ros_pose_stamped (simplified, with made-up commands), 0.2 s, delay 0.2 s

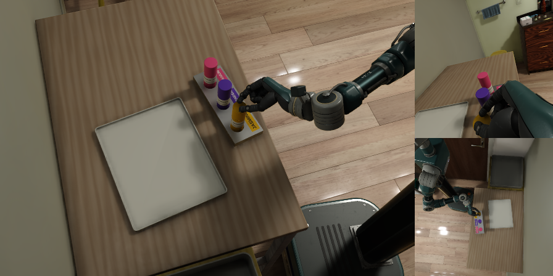R 412 -269 951, 82 0 -57, 0 -100 0, 2, tips 15 35 124, 16 59 125, 6 44 74, -10 40 66, -21 39 59. Camera 614 297 1896, -9 -45 -89, -99 16 2
pose: {position: {x: 0.4123, y: -0.2695, z: 0.9512}, orientation: {x: -0.887, y: 0.002, z: -0.462, w: 0.001}}
gripper: {position: 0.0017}
thumb: {thumb_x: 0.0155, thumb_y: 0.0346, thumb_z: 0.1238}
index: {index_x: 0.0159, index_y: 0.0589, index_z: 0.1247}
middle: {middle_x: 0.0060, middle_y: 0.0437, middle_z: 0.0739}
ring: {ring_x: -0.0099, ring_y: 0.0400, ring_z: 0.0656}
little: {little_x: -0.0214, little_y: 0.0390, little_z: 0.0594}

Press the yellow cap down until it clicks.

pose: {position: {x: 0.4092, y: -0.2675, z: 0.9383}, orientation: {x: -0.887, y: 0.002, z: -0.462, w: 0.001}}
gripper: {position: 0.0048}
thumb: {thumb_x: 0.0145, thumb_y: 0.0323, thumb_z: 0.1240}
index: {index_x: 0.0158, index_y: 0.0608, index_z: 0.1249}
middle: {middle_x: 0.0059, middle_y: 0.0436, middle_z: 0.0740}
ring: {ring_x: -0.0100, ring_y: 0.0401, ring_z: 0.0658}
little: {little_x: -0.0209, little_y: 0.0384, little_z: 0.0594}
